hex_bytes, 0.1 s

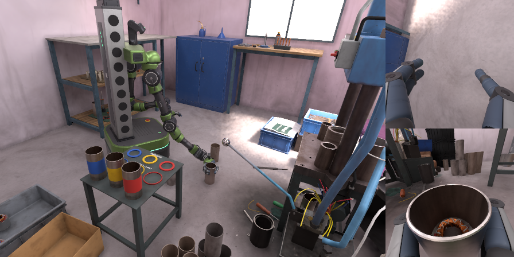R 176 1002 1299, 10 9 -99, -100 0 -10, 29, tips 0 -26 143, 12 21 143, -12 21 143. L -100 875 1899, 57 68 45, -17 64 -75, 100, tips 0 59 146, 12 -58 147, -12 -58 147. Base. Camera 1119, 2 45 89, 100 -4 0

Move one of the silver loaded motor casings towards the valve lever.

82F8007F8800800800E3680080080080080080080080080080080080080080080035D800800800800800800800800800800800800
